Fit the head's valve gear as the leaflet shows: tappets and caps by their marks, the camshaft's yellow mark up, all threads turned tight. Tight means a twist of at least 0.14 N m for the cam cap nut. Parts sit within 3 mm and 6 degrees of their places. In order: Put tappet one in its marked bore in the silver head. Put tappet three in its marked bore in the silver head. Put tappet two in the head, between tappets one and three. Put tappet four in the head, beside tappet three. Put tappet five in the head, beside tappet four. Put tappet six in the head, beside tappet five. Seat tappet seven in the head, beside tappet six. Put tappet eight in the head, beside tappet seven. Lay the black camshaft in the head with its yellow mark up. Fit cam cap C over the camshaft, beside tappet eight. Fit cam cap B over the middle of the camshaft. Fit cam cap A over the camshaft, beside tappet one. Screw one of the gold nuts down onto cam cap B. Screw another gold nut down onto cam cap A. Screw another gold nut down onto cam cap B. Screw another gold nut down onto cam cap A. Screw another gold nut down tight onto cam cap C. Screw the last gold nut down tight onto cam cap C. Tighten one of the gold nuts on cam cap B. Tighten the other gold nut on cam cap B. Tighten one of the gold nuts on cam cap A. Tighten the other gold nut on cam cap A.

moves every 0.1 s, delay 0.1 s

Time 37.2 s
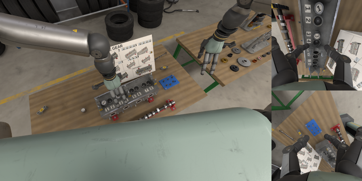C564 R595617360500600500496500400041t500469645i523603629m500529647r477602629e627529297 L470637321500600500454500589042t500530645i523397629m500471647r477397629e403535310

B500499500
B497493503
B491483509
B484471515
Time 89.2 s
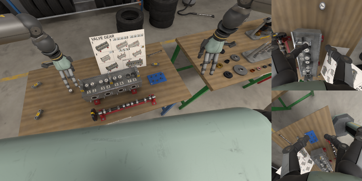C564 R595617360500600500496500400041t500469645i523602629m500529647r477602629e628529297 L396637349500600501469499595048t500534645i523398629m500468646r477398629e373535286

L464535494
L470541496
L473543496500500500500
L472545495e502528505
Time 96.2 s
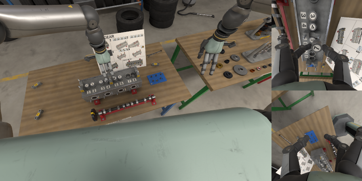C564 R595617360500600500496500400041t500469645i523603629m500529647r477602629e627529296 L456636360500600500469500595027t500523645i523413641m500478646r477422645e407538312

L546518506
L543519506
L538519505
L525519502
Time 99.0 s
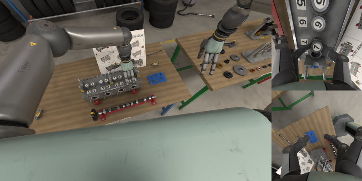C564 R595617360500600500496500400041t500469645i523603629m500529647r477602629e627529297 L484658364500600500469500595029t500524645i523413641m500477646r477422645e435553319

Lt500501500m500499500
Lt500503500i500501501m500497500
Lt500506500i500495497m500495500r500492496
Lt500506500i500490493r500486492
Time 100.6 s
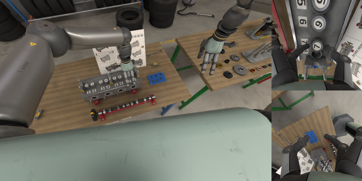C564 R595617360500600500496500400041t500469645i523603629m500529647r477602629e627529296 L484658364500600500469500595041t500531645i523397629m500472646r477402633e435553319

hold
L498499498501500498500r500497498
L497499498502500495500
L496499498503500491500r500496496
L496498498503500489500r500497497
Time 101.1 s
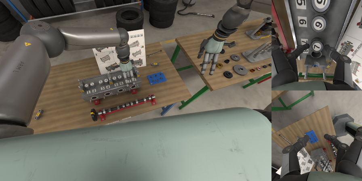C564 R595617360500600500496500400041t500469645i523603629m500529647r477602629e627529296 L483658364505600502469500595041t500531645i523397629m500472646r477400632e431553318

L495497497504500489500
L496497497504500489500
L497498498503500491500
L498499499502500494500
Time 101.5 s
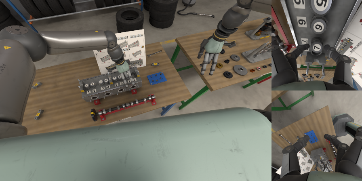C564 R595617360500600500496500400041t500469645i523603629m500529647r477602629e627529296 L482658363521598507469499595041t500531645i523397629m500472646r477398629e417555316

L499499499
L499499499500500499500
hold
Lt500499500m500501500
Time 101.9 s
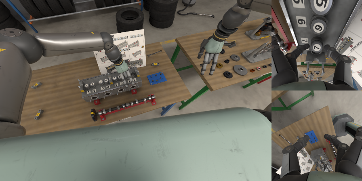C564 R595617360500600500496500400041t500469645i523603629m500529647r477602629e627529296 L482658363524597508469500595041t500531645i523397629m500472646r477398629e412556314

Lt500495500m500504500
Lm500508500
Lt500495500m500504500
Lt500495500m500504500
Lt500495500m500499500
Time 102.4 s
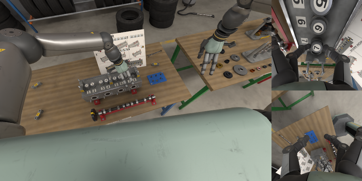C564 R595617360500600500496500400041t500469645i523603629m500529647r477602629e627529296 L482658363524597508469500595032t500527645i523397629m500477646r477398629e412556314

Lt500501500
Lt500497499i500502501m500506498r500501501
Lt500493498i500506505m500513497r500505504
Lt500489497i500506505m500517495r500506505
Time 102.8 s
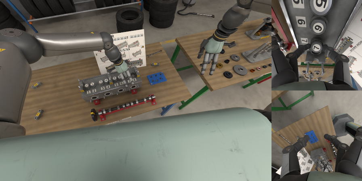C564 R595617360500600500496500400041t500469645i523603629m500529647r477602629e627529296 L482658363524597508469500595031t500525645i523398629m500476646r477398629e412556314

Li500506505m500515496r500506505
Lt500489496i500506505m500515495r500506505
Li500507505r500507505
Lt500489497i500507504r500507505
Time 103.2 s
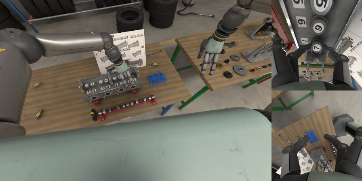C564 R595617360500600500496500400041t500469645i523603629m500529647r477602629e627529296 L482658363524597508469500595027t500523645i523406636m500478646r477405636e412556314

Lt500490497i500507504r500507504
Li500507504r500507504
L499498499498500501500i500507504r500507504
L499496499497501503500i500507504r500507504
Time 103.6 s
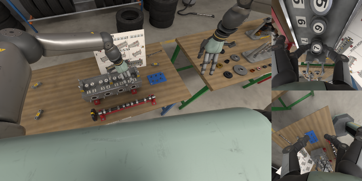C564 R595617360500600500496500400041t500469645i523603629m500529647r477602629e627529296 L482658363524597508469500595027t500523644i523413640m500478646r477413640e412556314

L500496499496501506500i500507503r500507503
L501498499496500508500
L502499500496500510500
L502500500497500511500
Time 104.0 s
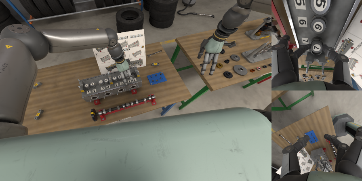C564 R595617360500600500496500400041t500469645i523602629m500529647r477602629e627529296 L482657363517599502470503595027t500523644i523421644m500478646r477421644e420554316

L502500500497500511500
L502500500497500511500
L502500499497500510500
L501501499497500509500
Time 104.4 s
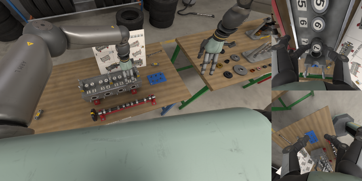C564 R595617360500600500496500400041t500469645i523603629m500529647r477602629e627529296 L483657364501600497470503595027t500523644i523422645m500478646r477422644e435553319

L501501499498500508500
L501500499499500505500
L500501498499500503500
L499502498
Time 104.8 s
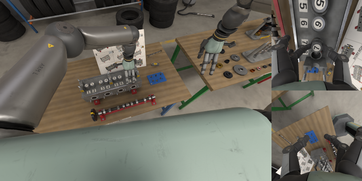C564 R595617360500600500496500400041t500469645i523602629m500529647r477602629e627529296 L483658364490599493469503595027t500523644i523422645m500478646r477422644e447554319

hold
L499500499
hold
hold
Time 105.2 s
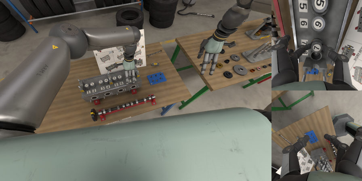C564 R595617360500600500496500400041t500469645i523602629m500529647r477602629e627529296 L484659364488599493469503595027t500523644i523422645m500478646r477422644e449555318

Lt500492498m500512497r500501501
Lt500497499m500504499r500501500
Lt500501500m500499500r500500499
Lr500499500
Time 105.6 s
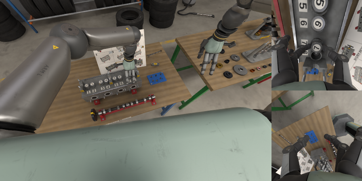C564 R595617360500600500496500400041t500469645i523602629m500529647r477602629e627529296 L484659364488599493469503595028t500524645i523422645m500477646r477423645e449555318

Lt500501500r500499500
Lt500501500m500500499
Lt500504500i500497499m500497500r500498499
Lt500506500i500490495m500495500r500490495
Li500487493r500486492
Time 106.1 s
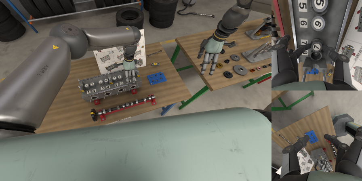C564 R595617360500600500496500400041t500469645i523603629m500529647r477602629e627529296 L484659364488599493469503595032t500526645i523422644m500476646r477421644e449555318

Li500486492r500486492
Li500488492r500487491
Li500490493r500490492
Li500491493r500492494
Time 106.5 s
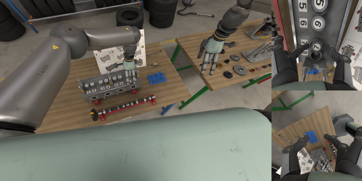C564 R595617360500600500496500400041t500469645i523603629m500529647r477602629e627529296 L484659364488599493469503595041t500531645i523407636m500472646r477406636e449555318

hold
hold
L497489496501500500500
L493478494502500500500t500502500m500497500
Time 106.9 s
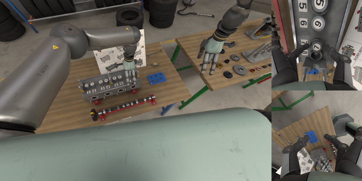C564 R595617360500600500496500400041t500469645i523602629m500529647r477602629e627529296 L484659364488599493469503595041t500531645i523398630m500471646r477398629e449555318

L483472488503500500500t500503500m500496500e471471502
L473472479502500500500e461466500
L464476472501500500500e451472496
L461480470500500499500
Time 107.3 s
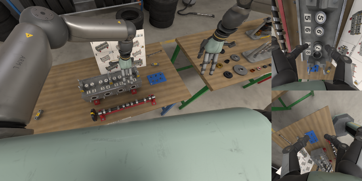C564 R595617360500600500496500400041t500469645i523602629m500529647r477602629e627529296 L477648359488599496469500595046t500533645i523398630m500468646r477398629e435543319

L459483469500500499500
L458486469500500499500
L459491469
L459495468499500499500
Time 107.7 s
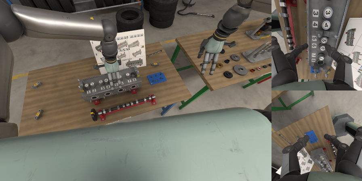C564 R595617360500600500496500400041t500469645i523603629m500529647r477602629e627529296 L460641347489599498469499595048t500533645i523398630m500468646r477398629e412535314

L457500468500500499500
L457504468500500499500e457499475
L457508468500500499500e460501473
L458509469500500499500e460504470
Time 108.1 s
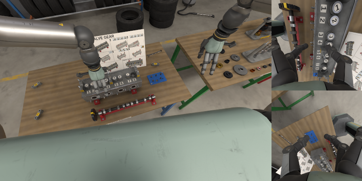C564 R595617360500600500496500400041t500469645i523603629m500529647r477602629e627529296 L442641333491600498469499595048t500533645i523398630m500468646r477398629e392534304

L459510469500500499500e461510467
L459510469500500499500e463512464
L458511468e464511460
L458511469500500499500e468508458
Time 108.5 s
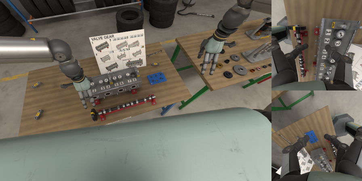C564 R595617360500600500496500400041t500469645i523603629m500529647r477602629e628529297 L425645320493600498469499595048t500533645i523398630m500468646r477398629e375538288

L459513469
L459514469500500499500
L460515470e475517447
Re498500502 L460515470501500499500e479521443
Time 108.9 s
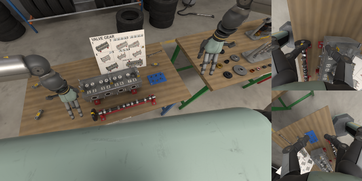C564 R595617360500600500496500400041t500469645i523603629m500529647r477602629e628529297 L407651307494600498470500595048t500533645i523398630m500468646r477398629e362543268

L459515470
L460516470500500499500
L460516470500500499500
L460516470
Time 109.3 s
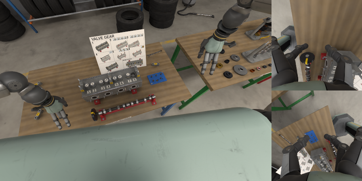C564 R595617360500600500496500400041t500469645i523602629m500529647r477602629e628528297 L390658294496600499470500595048t500533645i523398630m500468646r477398629e355549244

L461516470501500499500
L461516470
L461516470500500499500
L461516471500500499500
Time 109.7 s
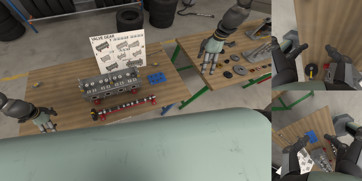C564 R595617360500600500496500400041t500469645i523603629m500529647r477602629e628528297 L372665281498600500470500595048t500533645i523398630m500468646r477398630e355552223

L461516471e502495481
L460516471501500500500
L462515471501500499500
L467513475
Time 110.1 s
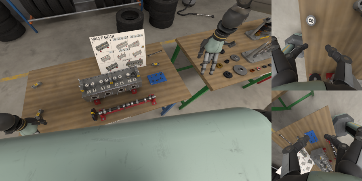C564 R595617360500600500496500400041t500469645i523603629m500529647r477602629e628528297 L355673268499600500470500595048t500533645i523398630m500468646r477398630e356550213

L476512481
L484510488
L493505494
L499501498
